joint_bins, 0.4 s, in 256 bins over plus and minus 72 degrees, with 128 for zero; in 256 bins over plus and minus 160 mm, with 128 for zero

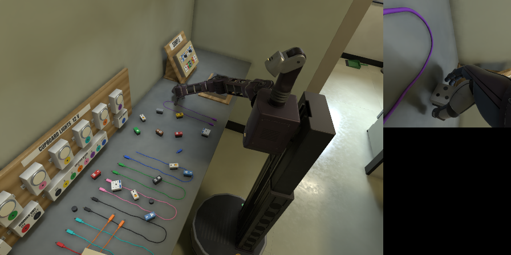R joints 55 44 -77 48 18 -65 46, 540 -511 26, -33 -59 -73, 87 -49 0, 60, tips 13 3 104, 20 76 105, 5 75 105, -8 34 55, -18 33 50. Torso joints 743. Base. Camera 253 791 1026, 10 -71 -70, -97 -23 10

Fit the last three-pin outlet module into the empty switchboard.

128 128 128 128 128 128 128 114 128 137 128 128 118 128 128 117 128 128 128 128 128 128 128 128 128 128 128
